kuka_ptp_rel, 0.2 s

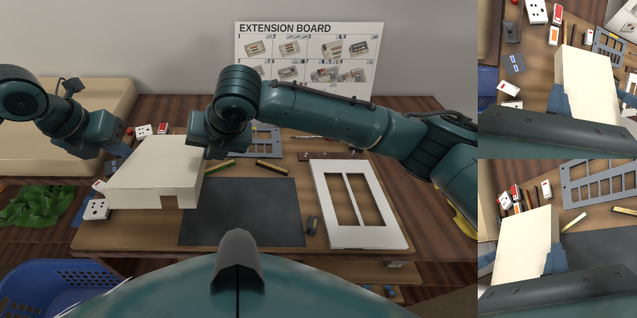R joints 71 15 -76 104 58 -83 83, 447 63 135, 30 30 -90, 7 -95 -30, 0. L joints 57 67 -58 119 80 -72 46, 445 235 138, 29 -32 -90, -9 -95 31, 0. Torso joints 380. Base. Head 0 49. Camera 107 0 505, 66 0 -75, 0 -100 0

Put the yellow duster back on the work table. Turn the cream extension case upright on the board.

R: PTP_REL {A1 0.62, A2 1.83, A3 3.20, A4 -2.50, A5 8.75, A6 -2.75, A7 -3.62}
L: PTP_REL {A1 3.86, A2 -6.19, A3 -0.32, A4 -4.62, A5 4.48, A6 -8.18, A7 2.30}
L: GRIP(0.1)
